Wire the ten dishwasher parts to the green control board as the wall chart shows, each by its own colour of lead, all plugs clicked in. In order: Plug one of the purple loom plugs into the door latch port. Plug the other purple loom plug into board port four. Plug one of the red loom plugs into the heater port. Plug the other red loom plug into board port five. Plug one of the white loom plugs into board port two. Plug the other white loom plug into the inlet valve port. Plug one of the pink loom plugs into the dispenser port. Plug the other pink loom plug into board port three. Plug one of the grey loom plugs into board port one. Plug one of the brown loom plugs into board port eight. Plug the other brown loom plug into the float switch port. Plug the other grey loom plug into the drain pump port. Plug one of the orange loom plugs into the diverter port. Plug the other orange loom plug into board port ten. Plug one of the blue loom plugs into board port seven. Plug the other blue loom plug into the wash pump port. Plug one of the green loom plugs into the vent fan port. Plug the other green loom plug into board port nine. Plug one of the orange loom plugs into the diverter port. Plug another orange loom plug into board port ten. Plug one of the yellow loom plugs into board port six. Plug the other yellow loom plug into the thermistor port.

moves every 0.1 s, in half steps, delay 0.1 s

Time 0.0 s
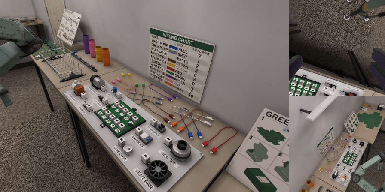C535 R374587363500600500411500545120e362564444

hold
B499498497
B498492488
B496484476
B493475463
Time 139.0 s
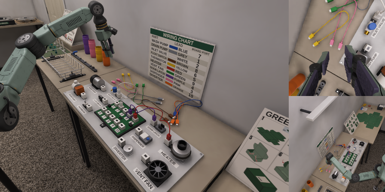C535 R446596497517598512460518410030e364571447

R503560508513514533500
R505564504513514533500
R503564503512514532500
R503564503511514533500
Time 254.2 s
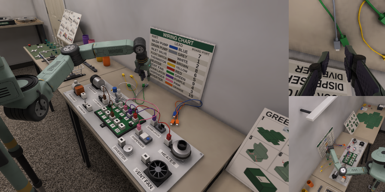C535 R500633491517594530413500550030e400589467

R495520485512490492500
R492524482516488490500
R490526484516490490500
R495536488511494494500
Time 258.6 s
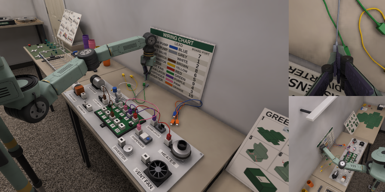C535 R503635494498600495409500541000e424591459

hold
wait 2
R498498499
hold
hold
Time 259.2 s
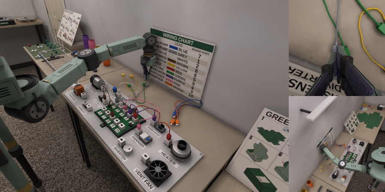C535 R502635494498600496409500541000e423591459

hold
R500490500512500495530
R501480498522500490500
R498480499519500490500
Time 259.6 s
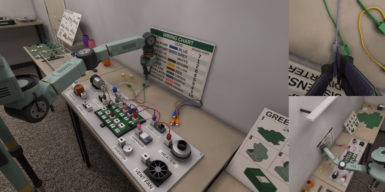C535 R502633494501600504409500541004e419590461

hold
R500500500
hold
hold
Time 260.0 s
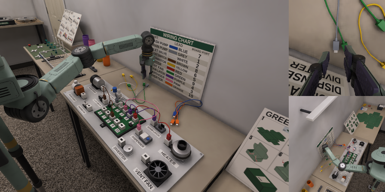C535 R502632494503600507409500541030e416589462

hold
hold
R506510511514500493491
R513520522528502487500
R516528527536502484500
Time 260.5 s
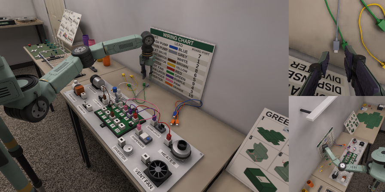C535 R503632494505599510409500541029e415589462

R517528526536502484500
R516530524536502484500
R514532523530504484500
R510538516521504489500
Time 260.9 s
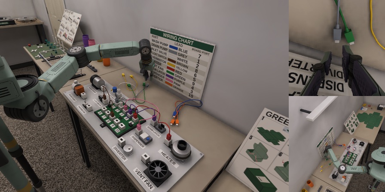C535 R506639500517591537409499542021e406591466

R503538505508502497517
R497524495501500498500
R493508486
R489500482
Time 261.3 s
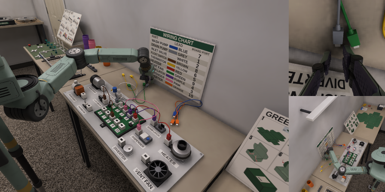C535 R507645501520588542410500544026e405593467

R489500477
R487500472
R485500471e486502504
R484500470
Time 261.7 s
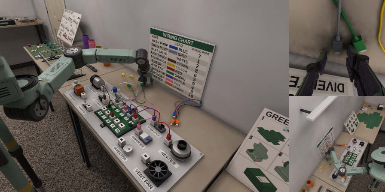C535 R505645497521588542410500544038e402592467

R484502470
R490500481
R497500492
hold
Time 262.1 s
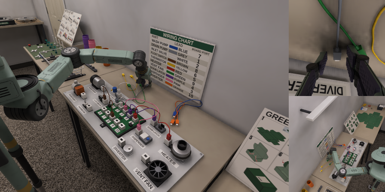C535 R502645491521588542410500544038e399592468

hold
R498504499500500500492
R497506500502500501462
hold
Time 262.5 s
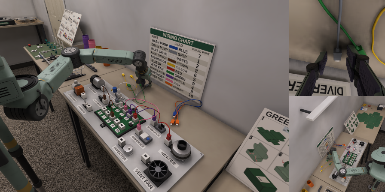C535 R502645491521588542410500543038e399592468

hold
hold
hold
hold
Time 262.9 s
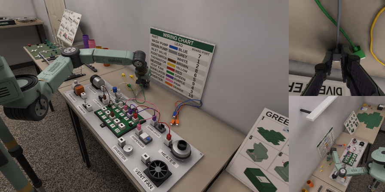C535 R501645491520588543410499543016e399592468

R503498500497500500500
R504466501488500505500
R503432503478500510500
R502438501482500508500
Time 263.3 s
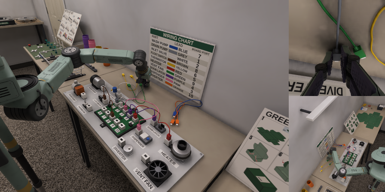C535 R502641491518591538410499543015e402589467

hold
R500500500
hold
hold
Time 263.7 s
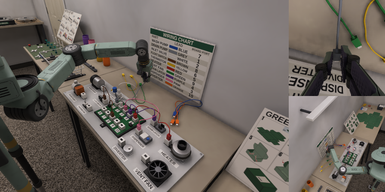C535 R502636491515593533410499544015e403588466

hold
R499466502
R499432502
R500410500
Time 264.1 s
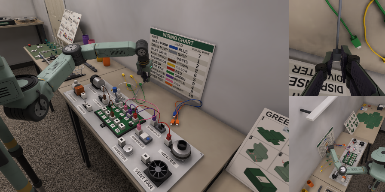C535 R502634491515593533410499543015e403587466

R501414498
R503418500
R500422500
R497450500
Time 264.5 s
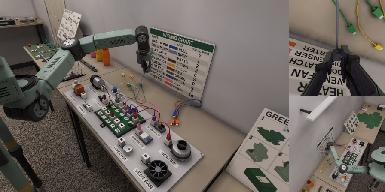C535 R502616491516593533410500544015e405579463

R500478500
hold
hold
hold
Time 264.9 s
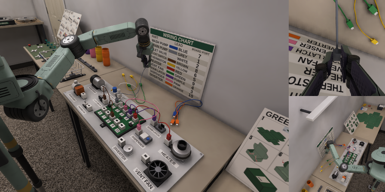C535 R502609491515593533410500543015e406576461

hold
R499502502
R497502503497496500500
R496502505496488502500
R496502507495482503500
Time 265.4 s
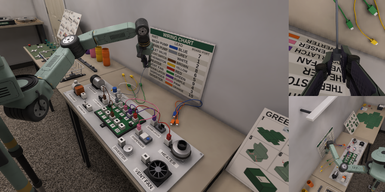C535 R501609492515593532409500542015e406576461

R496502507492478503500
R492502509489472504500
R491502511489468504500
R488504511486464504500
